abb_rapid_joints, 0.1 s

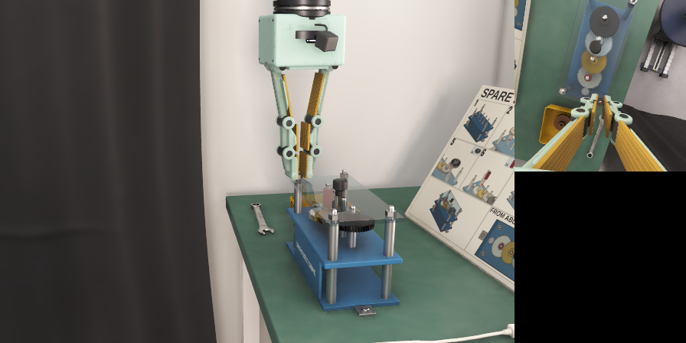R joints 40 48 85 0 47 131, 708 -571 155, 0 0 -100, -15 99 0, 12. Torso joints 202. Base. Camera -143 -348 370, 95 -17 -25, -18 -98 0
MoveAbsJ [40.1,48.1,85.0,0.1,47.2,131.4], vmax, fine, tool0;
g_MoveTo 12.0;
Set_torso [202.0];
Set_base [0.0,0.0,0.0];

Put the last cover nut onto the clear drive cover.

MoveAbsJ [40.1,48.1,85.1,-0.2,46.9,152.1], vmax, fine, tool0;
g_MoveTo 0.0;
Set_base [0.1,0.0,0.0];
